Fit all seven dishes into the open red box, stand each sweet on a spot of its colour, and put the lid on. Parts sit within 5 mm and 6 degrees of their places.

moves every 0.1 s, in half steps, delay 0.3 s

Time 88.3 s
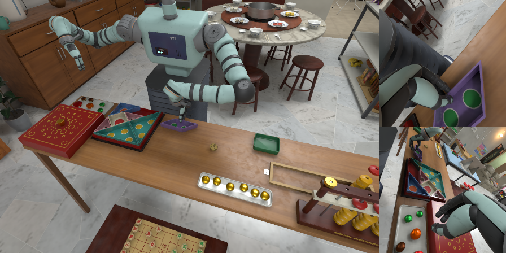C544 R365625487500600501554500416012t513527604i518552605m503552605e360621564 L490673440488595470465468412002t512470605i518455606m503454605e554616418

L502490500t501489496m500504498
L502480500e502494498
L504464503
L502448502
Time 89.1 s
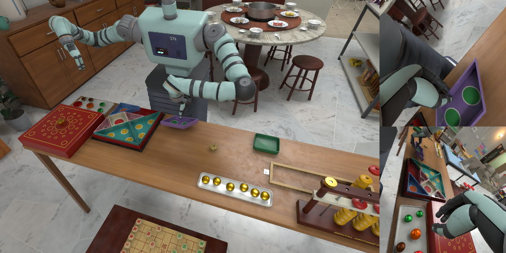C544 R365625486500600501554500416012t513527604i518552605m503552605e360621564 L490666440488595470465468412000t513467604i517455605m503456605e554611417

L434474532
L421488538500496502500
L414494541500496502500e400512502
L414496542500496502500
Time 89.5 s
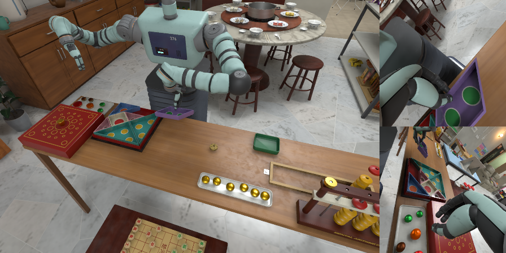C544 R365625486500600501554501416012t513527604i518552605m503552605e360621564 L483655444488595470465468412000t513467604i517455605m503456605e545603413

L414496542500496502500
L414498541500496502500
L421506538t500490497m501505498
L432512533500498502500
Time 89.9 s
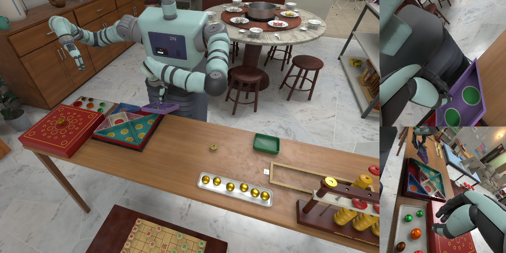C544 R365625486500600501554501416012t513527604i518552605m503552605e360621564 L464653452490595469468468411000t513467604i517455605m503456605e523603413

L449516524
L467518517499498504500
L484518510
L495514503
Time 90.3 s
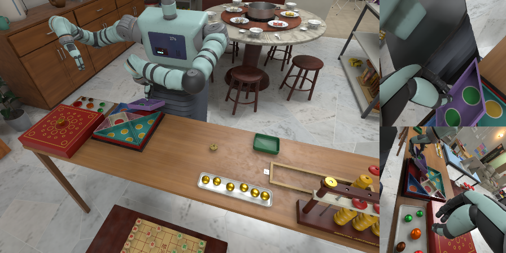C544 R365625487500600501554501416012t513527604i518552605m503552605e360621564 L447655460491595469469468410000t513468604i517455605m503456605e504604418

L502506502
hold
hold
hold
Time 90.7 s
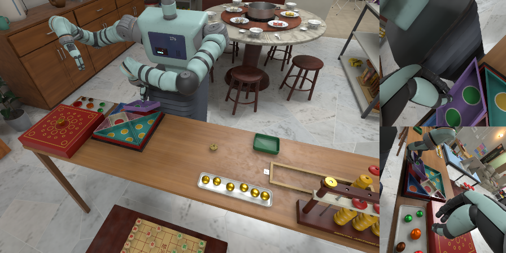C544 R365625486500600501554501416012t513527604i518552605m503552605e360621564 L441659462490595469470467410000t513468605i517455605m503456605e499607421

L502496500500500500500
L502498500500502500500t499490496
L502500500500506502500
L504504503498510502500e499514504
L504508503495514503500
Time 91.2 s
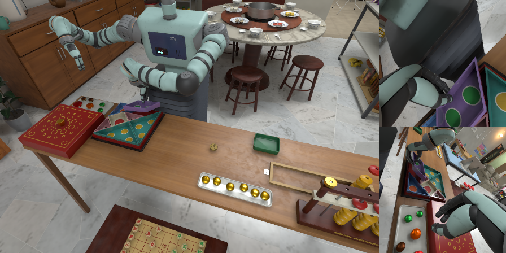C544 R365625487500600501554500416012t513527604i518552605m503552605e360621564 L441660462490595469470467410000t513468605i517455605m503456605e499608421

L504512501497516504500
L504514503498510502500
L504516503498506500500
L504520503
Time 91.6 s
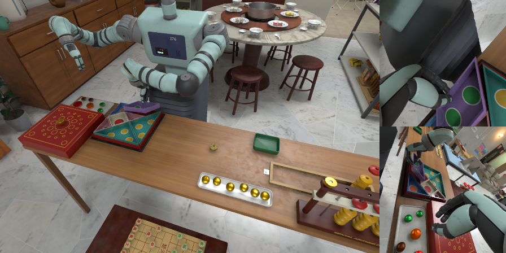C544 R365625487500600501554500416012t513527604i518552605m503552605e360621564 L441661462486594469464466413000t512468604i517455605m503456605e499610421

L502520500
L502518500
L502516500
L502512500
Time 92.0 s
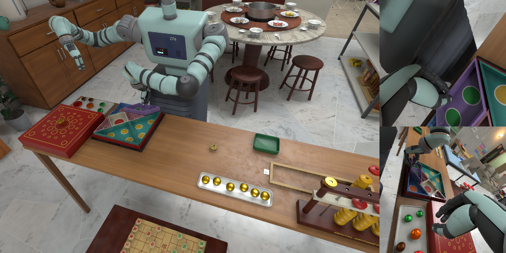C544 R365625487500600501554500416012t513527604i518552605m503552605e360621564 L442666462484594469460465416000t512468604i517455605m503456605e499613422

L504504503500500502500
hold
hold
hold
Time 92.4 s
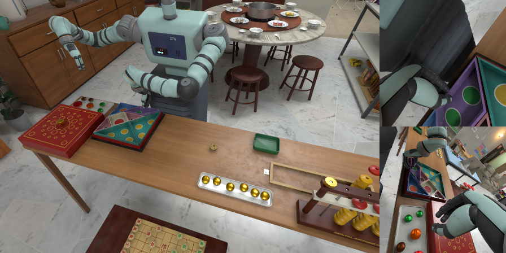C544 R365625486500600501554500416012t513527604i518552605m503552605e360621564 L442670462484594469460465415000t512468604i517455605m503456605e500616423

L502498500t499495498i500502499m500503498
Lt501500500i500501500m500501500
Lt500501500i500499500m500499500
Lt500501500i500498500m500498500
Lt499501500i500497500m500497500
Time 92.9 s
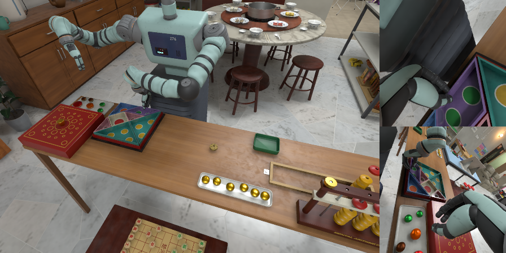C544 R365625487500600501554500416012t513527604i518552605m503552605e360621564 L442670462484594469460465415000t512468604i517455605m503456605e500617423

Lt500502500i500497500m500497500
Lt500503500i500496500m500496500
Li500497500
hold
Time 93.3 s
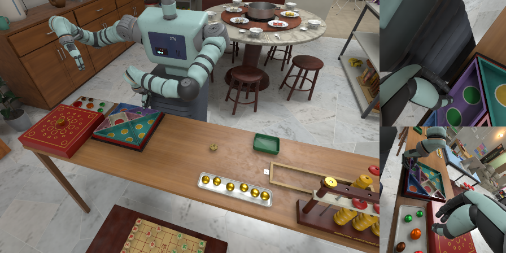C544 R365625487500600501554500416012t513527604i518552605m503552605e360621564 L442670462484594469460465416004t512470605i518452605m503454605e500617423

Lm500497500
L502494500
L502488500
L502478502
L502466502
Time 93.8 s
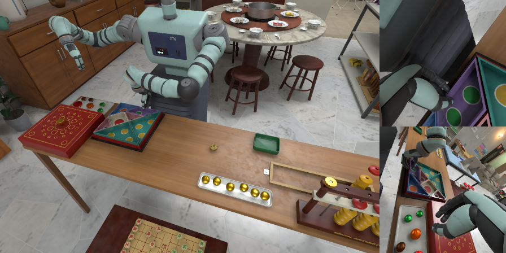C544 R365625487500600501554500416012t513527604i518552605m503552605e360621564 L442670462484594469460465416010t512473605i518449605m503450605e500617423

L502460500i500499501
L502458500
L502464502
L502474502
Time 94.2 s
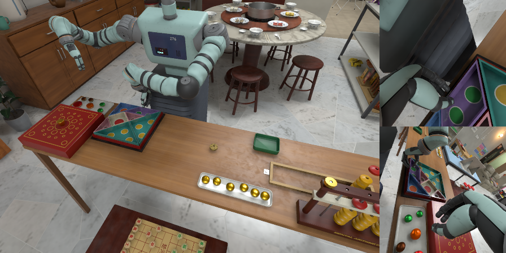C544 R365625486500600501554500416012t513527604i518552605m503552605e360621564 L442666462483593469460464416011t512473605i518449605m503448605e500613422

L502486500
hold
hold
hold
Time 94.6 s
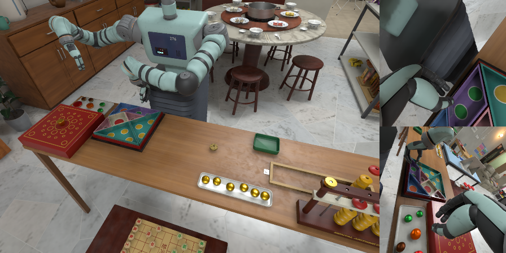C544 R365625487500600501554500416012t513527604i518552605m503552605e360621564 L442659462483593469460465416012t512473605i518448606m503448605e499608421

hold
hold
L504498501
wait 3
Lt500501500i500498500m500501500
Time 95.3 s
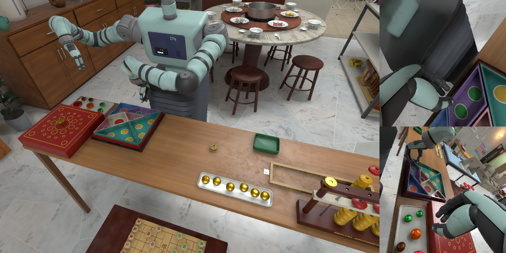C544 R365625487500600501554500416012t513527604i518552605m503552605e360621564 L442659462484594469460465416012t512473605i518448606m503448605e499607421

Lt500509502i499489502m500506495
Lt500522502i498476502m501515480
Lt500532499i496469498m502515466
Lt501529497i496474496m501508468
Lm501500478
Lm500499490
